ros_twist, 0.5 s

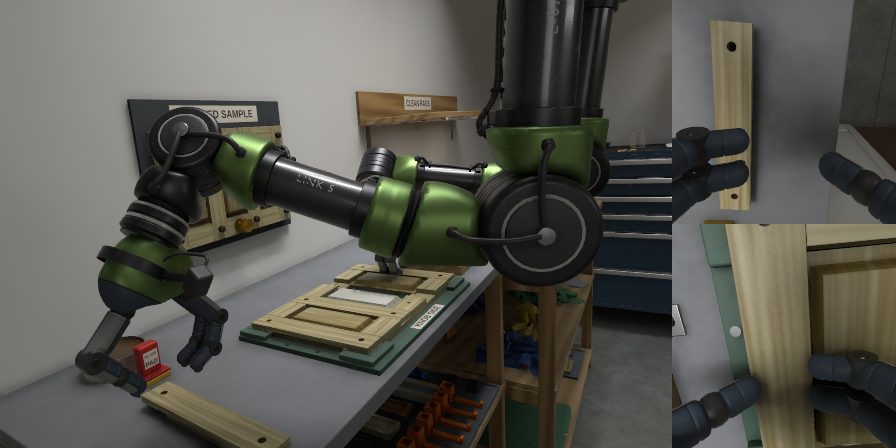R 433 -168 18, 0 1 -100, 0 100 1, 29, tips 0 -23 129, 12 23 131, -12 23 131. L 398 433 90, 0 0 -100, 8 100 0, 43, tips 0 31 130, 12 -30 131, -12 -29 131. Base. Camera 3 678 320, 56 -81 -19, -83 -55 -9

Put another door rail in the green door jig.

right_twist: {linear: {x: 0.000, y: 0.000, z: 0.009}, angular: {x: 0.03, y: 0.00, z: 0.00}}
right_gripper: {position: 0.036}
right_thumb: {thumb_x: 0.000, thumb_y: -0.039, thumb_z: 0.017}
right_index: {index_x: 0.000, index_y: 0.034, index_z: 0.012}
right_middle: {middle_x: 0.000, middle_y: 0.034, middle_z: 0.012}
left_twist: {linear: {x: 0.036, y: -0.096, z: -0.104}, angular: {x: -0.02, y: 0.00, z: 0.00}}
left_gripper: {position: 0.043}
left_thumb: {thumb_x: 0.000, thumb_y: 0.000, thumb_z: 0.000}
left_index: {index_x: 0.000, index_y: 0.000, index_z: 0.000}
left_middle: {middle_x: 0.000, middle_y: 0.000, middle_z: 0.000}
cmd_vel: {linear: {x: 0.000, y: 0.000}, angular: {z: 0.000}}
